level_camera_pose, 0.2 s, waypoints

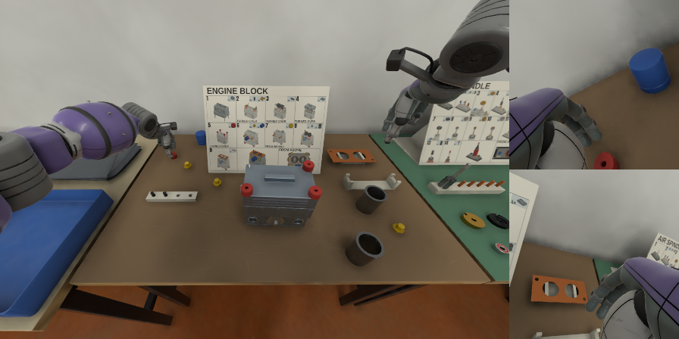R 323 223 349, 0 100 0, 54 0 84, 38, tips 15 20 124, 24 73 125, 6 73 125, -10 40 66. L -336 430 539, 0 100 0, 26 0 -96, 44, tips 15 -17 124, 23 -76 126, 7 -77 125, -10 -40 66. Base. Head 0 45. Camera 1266, 0 71 71, 100 0 0
R581556337500600500554500584038t500500500i500500500m500500500r500500500 L416607385500600500526500404044t500500500i500500500m500500500r500500500 B500500500 E500500

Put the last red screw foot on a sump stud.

Rt500499500r500500499 L416611385499600500526500403044
